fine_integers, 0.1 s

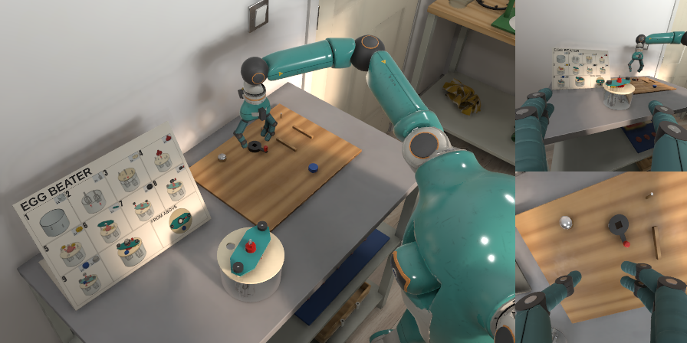R 426 -527 120, 0 1 -100, -91 -42 0, 54, tips 0 -36 146, 12 35 146, -12 35 147. L 453 196 197, 36 -93 -7, -93 -37 0, 126, tips 0 75 145, 12 -74 147, -12 -74 147. Base. Camera 574 609 1170, -9 -69 -72, -99 14 0
42594,-52733,12016,-26447,16861,37,5364,0,-3596,14566,1151,3501,14643,-1152,3456,14660,45338,19619,19742,15390,-10514,14379,12610,0,7515,14544,1151,-7409,14653,-1152,-7409,14653,0,0,0

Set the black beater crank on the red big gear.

42121,-57675,10471,-28195,13834,35,5364,0,-3566,14571,1151,3510,14636,-1151,3444,14665,45350,19609,19720,15393,-10515,14376,12610,0,7516,14544,1151,-7410,14652,-1151,-7410,14652,-5,-1,0
